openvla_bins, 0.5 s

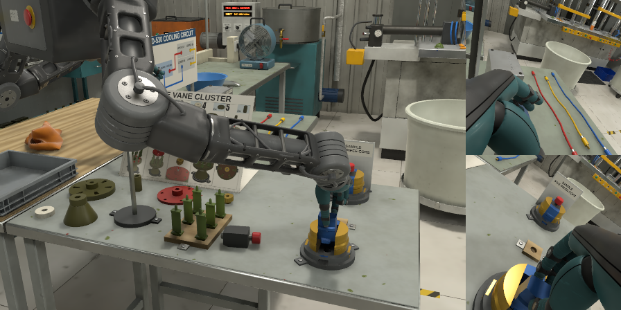R 207 133 1003, 6 90 44, 39 -42 82, 17, tips 15 29 124, 24 61 125, 6 61 125, -10 42 56. L -287 -278 1635, 73 67 -10, -41 33 -85, 96, tips 15 12 123, 21 -106 124, 4 -106 125, -13 -107 122. Camera 580, -1 -94 -34

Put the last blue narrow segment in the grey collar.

129 137 131 128 127 130 6 128 128 128 128 128 128 128 128 128 128 128 128 128 128 128 128 128 128 255 128 128 128 128 128 128 128 128 128 128 128 128
